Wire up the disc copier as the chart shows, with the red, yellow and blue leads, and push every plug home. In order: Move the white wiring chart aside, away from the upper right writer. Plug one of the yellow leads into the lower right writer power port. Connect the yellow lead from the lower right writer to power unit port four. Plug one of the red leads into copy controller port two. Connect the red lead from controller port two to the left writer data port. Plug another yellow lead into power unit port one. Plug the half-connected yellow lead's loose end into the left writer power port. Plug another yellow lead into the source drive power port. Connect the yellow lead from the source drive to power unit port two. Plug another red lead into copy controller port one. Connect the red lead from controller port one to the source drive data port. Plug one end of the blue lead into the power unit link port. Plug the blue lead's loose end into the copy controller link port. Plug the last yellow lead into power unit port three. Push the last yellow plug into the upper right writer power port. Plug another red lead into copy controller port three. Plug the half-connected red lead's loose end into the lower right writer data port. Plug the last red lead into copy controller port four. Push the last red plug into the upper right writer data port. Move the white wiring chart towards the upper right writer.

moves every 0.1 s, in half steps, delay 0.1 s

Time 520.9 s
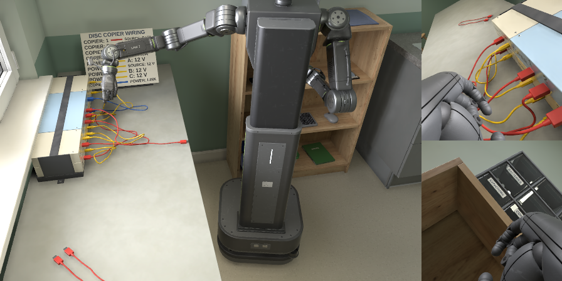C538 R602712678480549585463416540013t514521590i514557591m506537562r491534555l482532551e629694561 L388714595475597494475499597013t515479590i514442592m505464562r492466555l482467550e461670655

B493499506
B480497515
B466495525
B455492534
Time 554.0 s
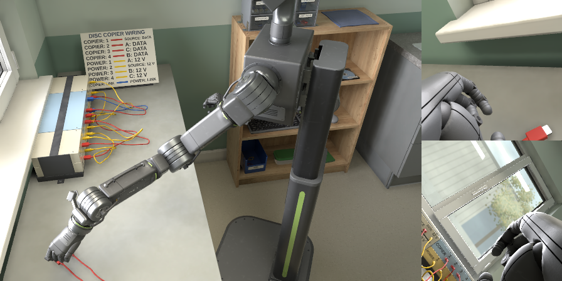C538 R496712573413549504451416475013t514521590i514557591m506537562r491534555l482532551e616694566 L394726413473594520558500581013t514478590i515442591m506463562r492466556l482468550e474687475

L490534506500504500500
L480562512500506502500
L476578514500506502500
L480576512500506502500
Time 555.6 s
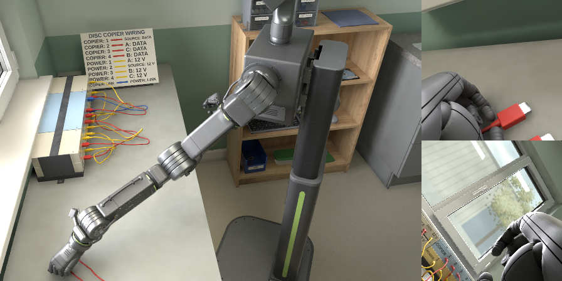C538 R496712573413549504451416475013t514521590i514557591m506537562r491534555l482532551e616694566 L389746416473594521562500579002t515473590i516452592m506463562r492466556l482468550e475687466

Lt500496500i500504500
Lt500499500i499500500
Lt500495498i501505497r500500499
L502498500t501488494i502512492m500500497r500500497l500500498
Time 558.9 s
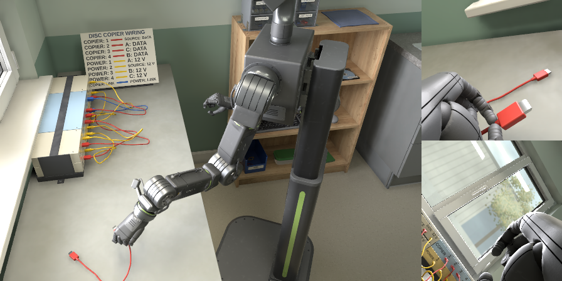C538 R496712573413549504452416475013t514521590i514557591m506537562r491534555l482532551e616694566 L435725424473594521562500579000t515469591i516457592m506462552r492464547l482465542e512709482

Lt501491495 B500499499
Li502509494 B504493492
B512481479
B519468464
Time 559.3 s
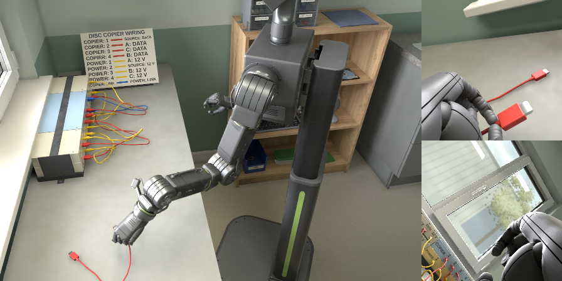C538 R497711574413549505451416476013t514521590i514557591m506537562r491534555l482532551e616694566 L435725426473594522562500578000t514470591i516457592m506462552r492464547l482465542e511709484

B524458454
B527452448
B527452448
B525457453
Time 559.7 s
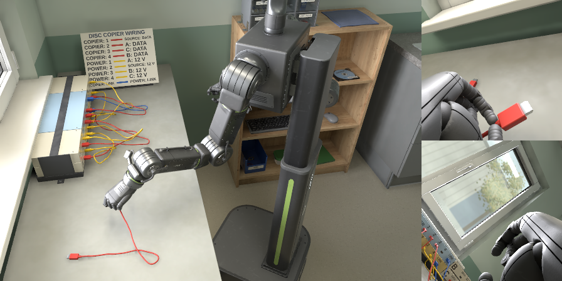C538 R502712603414549516448416483013t514521590i514557591m506537562r491534555l482532551e620694579 L421725464476594525572500569000t515470591i516457592m506462552r492464547l482465542e505709511

B520466462
B513478475
B506491489
B507493490
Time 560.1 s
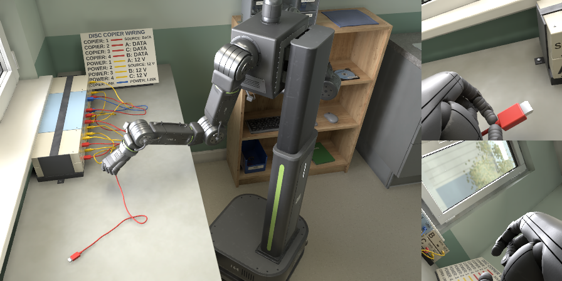C538 R510712628417549525447416489013t514521590i514557591m506537562r491534555l482532551e624694589 L413725499479594527580501560000t515470591i516457592m506462552r492464547l482465542e502709535

B516484479
B527473466
B534465456
B538460451
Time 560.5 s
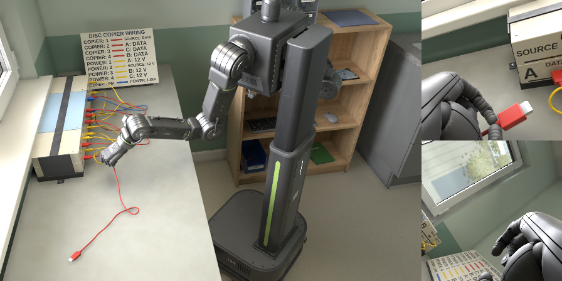C538 R513711637419549531446416491013t514521590i514557591m506537562r491534555l482532551e624694595 L408725515481594530583500555000t515470591i516457592m506462552r492464547l482465542e499709549

B538460451
B533465456
B526474465
B516484478
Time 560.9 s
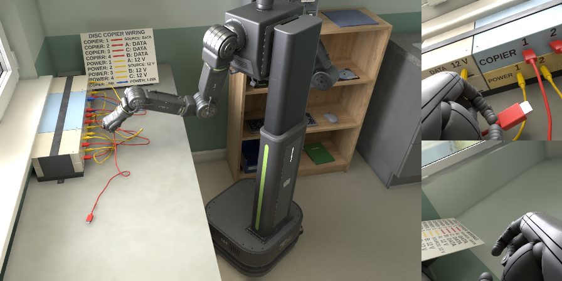C538 R522712670424549542446416500013t514521590i514557591m506537562r491534555l482532551e627694609 L401725564485594531590500543000t515470591i516457592m506462552r492464547l482465542e496709581

hold
hold
B500500500
E508499
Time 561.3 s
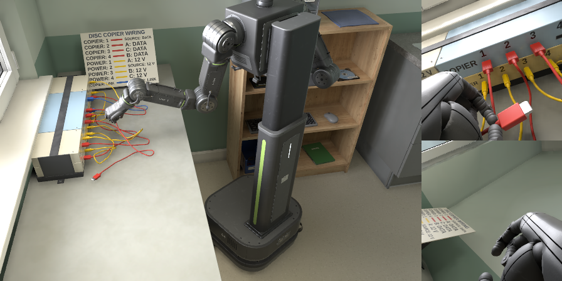C538 R526712676426549545446416502013t514521590i514557591m506537562r491534555l482532551e628694612 L401725575486594532592500539000t515470591i516457592m506462552r492464547l482465542e496709589

E531497
E564493
E597489
E618487
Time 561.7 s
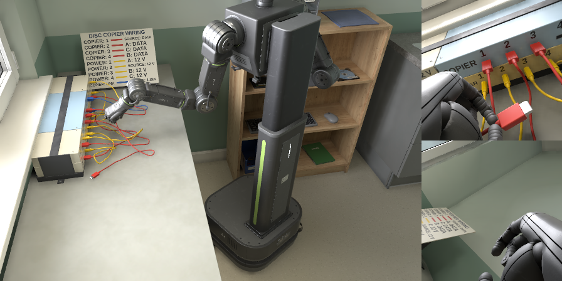C538 R526712677426549545446416502013t514521590i514557591m506537562r491534555l482532551e627694612 L401725576486594532592500539000t515470591i516457592m506462552r492464547l482465542e496709589

E623486
E610488
E582491
hold
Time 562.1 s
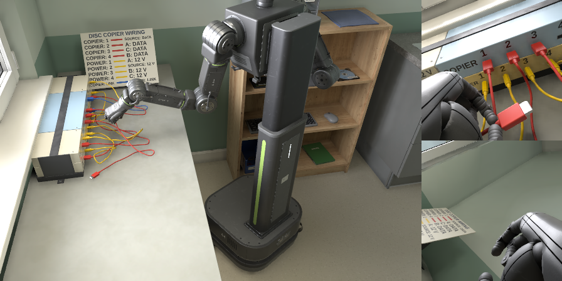C538 R526712676426549545446416502013t514521590i514557591m506537562r491534555l482532551e627694612 L401725575486594532592500539000t515470591i516457592m506462552r492464547l482465542e496709589

hold
hold
hold
hold
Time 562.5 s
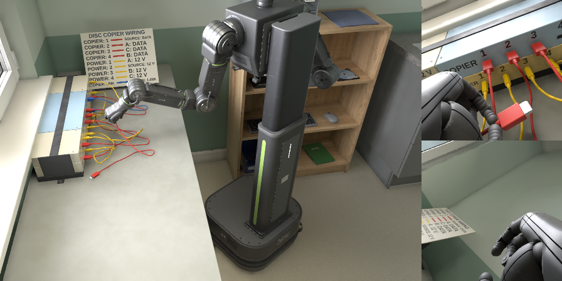C538 R526712676426549545446416502013t514521590i514557591m506537562r491534555l482532551e627694612 L401725575486594532592500539000t515470591i516457592m506462552r492464547l482465542e496709589

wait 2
L501490504500492500500e502500499
L500482508500482500500e503502497
L495478519502470501500e500500506
L492478531502464499500t501489494e497496518
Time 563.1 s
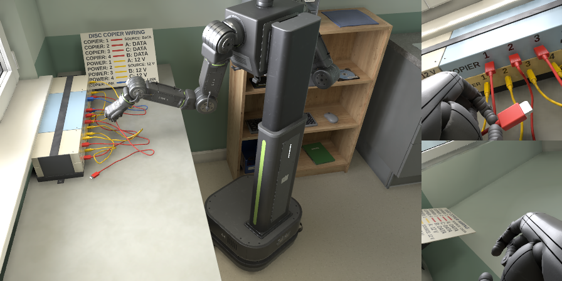C538 R526712676426549545446416502013t514521590i514557591m506537562r491534555l482532551e627694612 L400723576484594531589500546000t515470591i516457592m506462552r492464547l482465542e496709589

L487482540504460499500t501488493i502511492e493492527
L486486542504458499500t502486492i503513491e490490528
L485490541502458501500t502484491i503514490e488490528
L484492543502458501500t502483489i503515488e482490526
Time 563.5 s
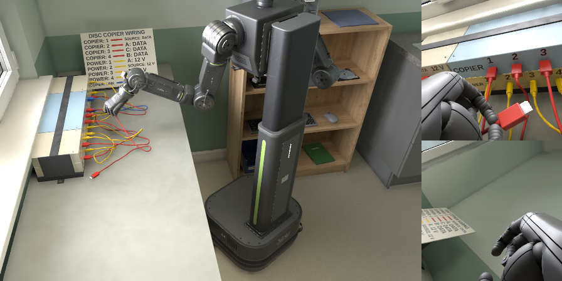C538 R526712676426549545446416502013t514521590i514557591m506537562r491534555l482532551e627694612 L398720583477593528575498567000t515470591i516457592m506462552r492464547l482465542e495708593

L482494543502458501500t503481488i504516487e479488523
L482498543504456499500e474486528
L481500540504456499500e472478542
L481502540504458501500e472470557
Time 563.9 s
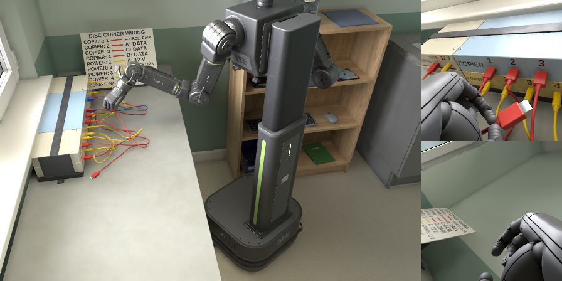C538 R526712676426549545446416502013t514521590i514557591m506537562r491534555l482532551e627694612 L394720591470593523554497584000t515469591i516457592m506462552r492464547l482465542e492706598

L478504542502458501500t502483489i503515488e472464563
L479506540502458501500t502485491i503514490e469458562
L477508537502458499500t501490495i502510494e463456558
L473510536502458499500t501489494i502510493e459452553
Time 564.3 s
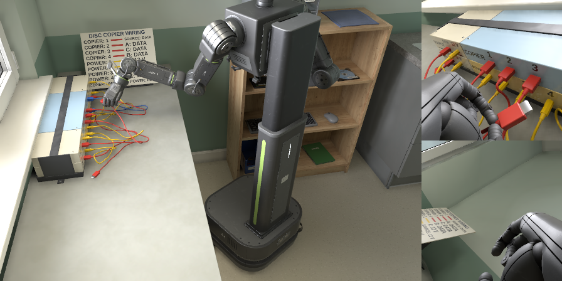C538 R526712676426549545446416502013t514521590i514557591m506537562r491534555l482532551e627694612 L390721598465592515529495596000t515469591i516457592m506462552r492464547l482465542e486700609

L473514532502458499500t502487492i503512491e454448547
L471516529504458501500t502485491i503513490e450444540
L469520523504458501500t502484490i503515489e444444530
L471522517502460501500t503482488i504516487e439444519
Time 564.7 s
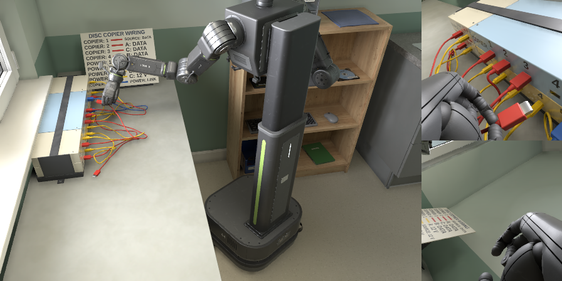C538 R526712676426549545446416502013t514521590i514557591m506537562r491534555l482532551e627694612 L384724604463592508502493600000t514469591i516457592m506462552r492464547l482465542e478691618

L475520508502466501500t503481488e444452509
L482514503502474501500e454462502
L492508500502484501500
hold
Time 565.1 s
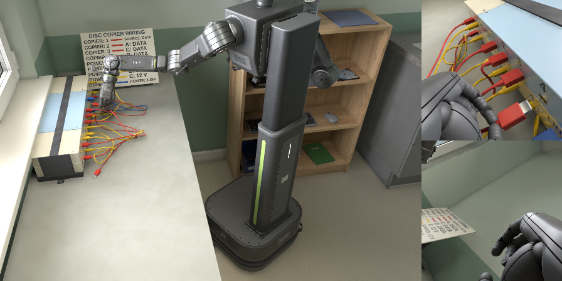C538 R526712676426549545446416502013t514521590i514557591m506537562r491534555l482532551e627694612 L379728605462592501482492598000t514469591i516457592m506462552r492464547l482465542e468682620

Lt502486491i503513490
Lt501491495i502509494
L500498500
hold
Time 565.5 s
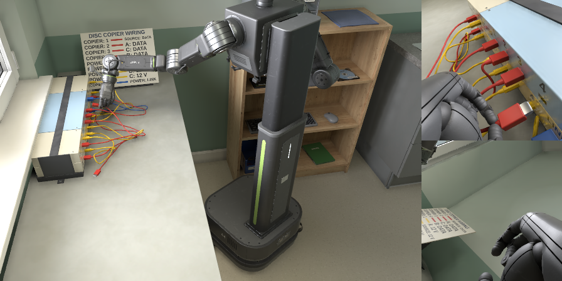C538 R526712676426549545446416502013t514521590i514557591m506537562r491534555l482532551e627694612 L379728605462592500480492598000t514470591i516457592m506462552r492464547l482465542e467681620

hold
hold
L499500496501500498500
L496500493501498498500e487488501
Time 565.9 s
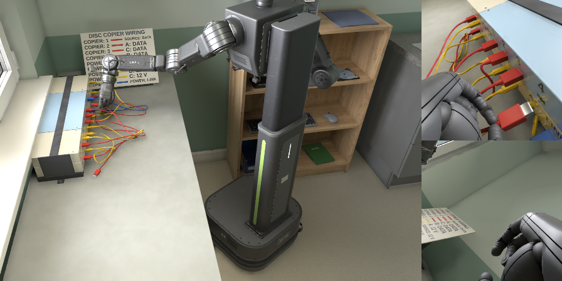C538 R526712676426549545446416502013t514521590i514557591m506537562r491534555l482532551e627694612 L379728605462592500480492598000t514470591i516457592m506462552r492464547l482465542e466680620

L492500492501498496500e482482499
L491500493e484484500
L491500495e484484500
L491498495e485486500
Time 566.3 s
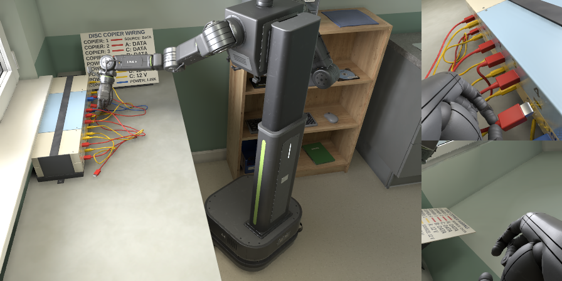C538 R526712676426549545446416502013t514521590i514557591m506537562r491534555l482532551e627694612 L377729604464593500479492597000t514470591i516457592m506462552r492464547l482465542e464678619

L492498498e485486500
L495498496e489488501
L494498498e487488501
L494496498e487490501
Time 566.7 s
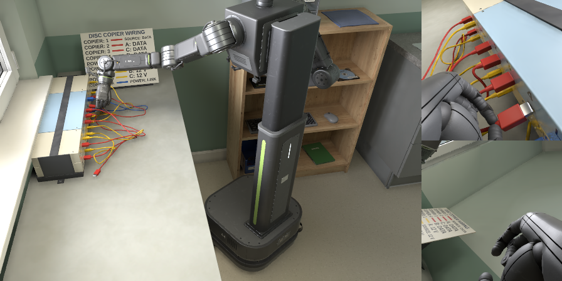C538 R526712676426549545446416502013t514521590i514557591m506537562r491534555l482532551e627694612 L376729603464593500479492597000t514470591i516457592m506462552r492464547l482465542e462676619

Lt502488494i503511493e492492500
Lt502489494i502510493
Lt502488493i503511492
Lt502486492i503513491
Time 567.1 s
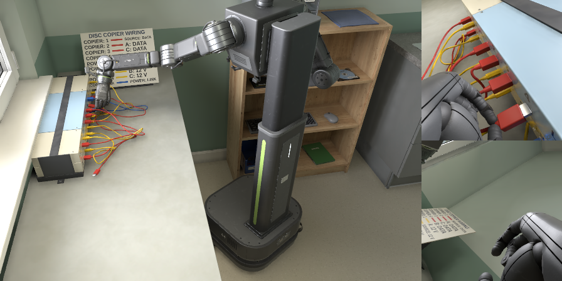C538 R526712676426549545446416502013t514521590i514557591m506537562r491534555l482532551e628694612 L375729603464593500479492597000t514470591i516457592m506462552r492464547l482465542e461674620

Lt503484490i504514489
Lt503483489i504516488
L498496499t503481488i504517486
L498492499
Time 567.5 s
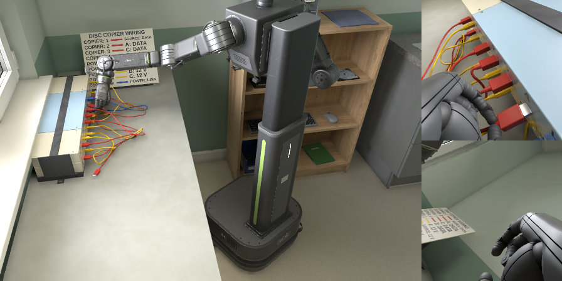C538 R526712676426549545446416502013t514521590i514557591m506537562r491534555l482532551e627694612 L375729603464593500479492597000t514469591i516457592m506462552r492464547l482465542e461674620

L496488501e492486506
L496486501e492482508
L495486503e492482508
L495486503e492484506
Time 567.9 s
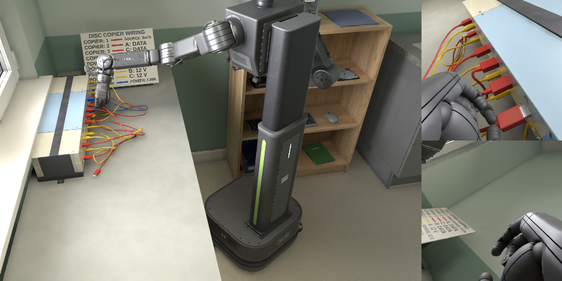C538 R526712676426549545446416502013t514521590i514557591m506537562r491534555l482532551e627694612 L375727604464593500479492597000t513469591i516457592m506462552r492464547l482465542e460673621

L493488502500500500500e491484504
L489490501e488486499
L488494499e486488496
L486496498
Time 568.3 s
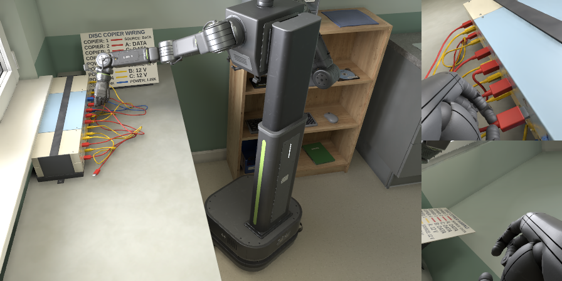C538 R526712676426549545446416502013t514521590i514557591m506537562r491534555l482532551e627694612 L374726604464593500479492597000t512469591i516456592m506462552r492464547l482465542e459670622

L486498498
L484498498
L482498497
L484498498
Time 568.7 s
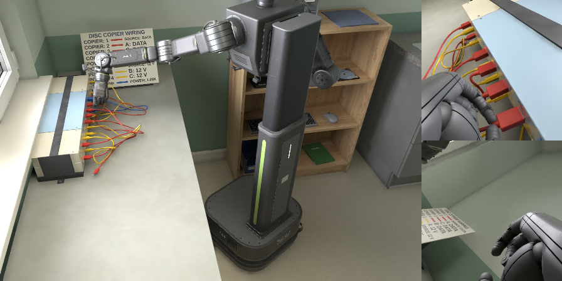C538 R526712676426549545446416502013t514521590i514557591m506537562r491534555l482532551e628694612 L373726604464593500478492597000t512468591i516456592m506462552r492464547l482465542e458669621

L485496496
hold
hold
hold
